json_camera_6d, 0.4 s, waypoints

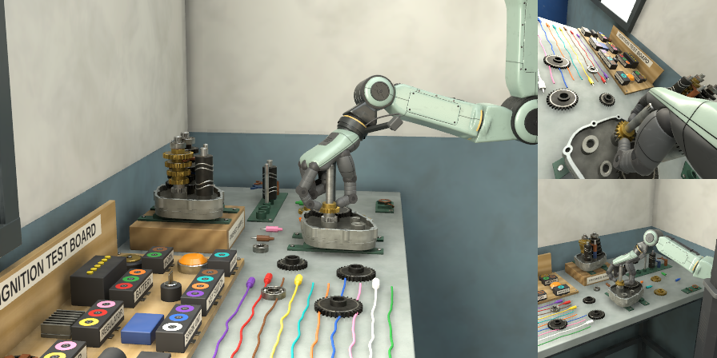R 118 62 1536, 2 99 11, -92 7 -40, 20, tips 22 29 130, 23 82 131, 8 54 76, -13 52 67. Base. Camera 457, 0 -98 -21
{"arm": {"position": [0.118, 0.062, 1.536], "rotation": [0.400, 0.095, -0.911, -0.916, 0.069, -0.395], "gripper": 0.020, "thumb": [0.022, 0.029, 0.130], "index": [0.023, 0.082, 0.131], "middle": [0.008, 0.054, 0.076], "ring": [-0.013, 0.052, 0.067]}, "base": [0.000, 0.000, 0.000]}

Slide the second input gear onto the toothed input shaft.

{"arm": {"position": [0.118, 0.063, 1.536], "rotation": [0.400, 0.097, -0.911, -0.916, 0.069, -0.395], "gripper": 0.024, "thumb": [0.022, 0.025, 0.130], "index": [0.023, 0.085, 0.131], "middle": [0.008, 0.053, 0.076], "ring": [-0.013, 0.050, 0.068]}, "base": [0.000, 0.000, 0.000]}
